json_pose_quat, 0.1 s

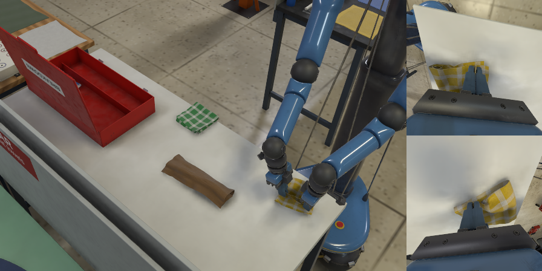R 536 -2 22, -11 28 -95, -99 0 12, 3. L 521 100 19, -11 -10 -99, 99 0 -11, 5. Base. Camera 1457 400 1305, -52 -46 -72, -68 74 3
{"right": {"position": [0.536, -0.002, 0.022], "rotation": [0.058, -0.693, 0.705, 0.141], "gripper": 0.003}, "left": {"position": [0.521, 0.100, 0.019], "rotation": [0.005, -0.702, -0.708, 0.075], "gripper": 0.005}, "base": [0.000, 0.000, 0.000]}

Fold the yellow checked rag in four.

{"right": {"position": [0.526, -0.002, 0.020], "rotation": [0.057, -0.693, 0.705, 0.141], "gripper": 0.005}, "left": {"position": [0.514, 0.100, 0.017], "rotation": [0.006, -0.702, -0.708, 0.076], "gripper": 0.004}}
